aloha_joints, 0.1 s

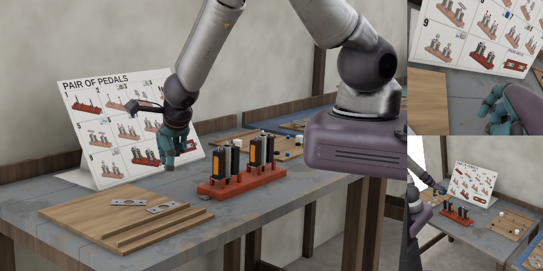R joints -52 52 -40 114 157 -15 -79, 496 43 879, 0 0 -100, 61 -79 0, 23, tips 16 21 106, 16 74 108, 6 43 74, -10 40 66, -22 39 59. Torso joints 735. Base. Camera -82 1117 1261, 40 -89 -24, -91 -41 1
[-0.915, 0.902, -0.701, 1.996, 2.737, -0.261, -1.376, 0.24, 0.016, 0.021, 0.106, 0.016, 0.074, 0.108, 0.006, 0.043, 0.074, -0.010, 0.040, 0.066, -0.022, 0.039, 0.059, 0.735, 0.000, 0.000, 0.000]

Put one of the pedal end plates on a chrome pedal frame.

[-0.820, 0.997, -0.524, 1.734, 2.726, -0.547, -1.168, 0.27, 0.016, 0.019, 0.106, 0.016, 0.076, 0.108, 0.006, 0.043, 0.074, -0.010, 0.040, 0.067, -0.021, 0.039, 0.059, 0.736, 0.000, 0.000, 0.000]
